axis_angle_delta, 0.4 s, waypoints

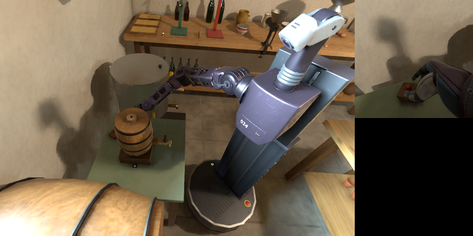R 481 -533 69, 76 30 -57, 37 -93 0, 18, tips 13 18 104, 13 60 105, 6 36 63, -9 34 56, -18 33 50. Base. Camera 606 152 841, -42 -52 -74, -81 58 5

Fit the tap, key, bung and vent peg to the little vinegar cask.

position: 2.9 -0.8 -3.4; rotation: 0.77 -0.64 0.04 0.5; gripper: 1.7; thumb: 0.0 0.0 0.0; index: 0.0 -0.1 0.0; middle: 0.0 0.0 0.0; ring: 0.0 0.0 0.0; little: 0.1 0.0 0.0
base: 0.0 0.0 0.0
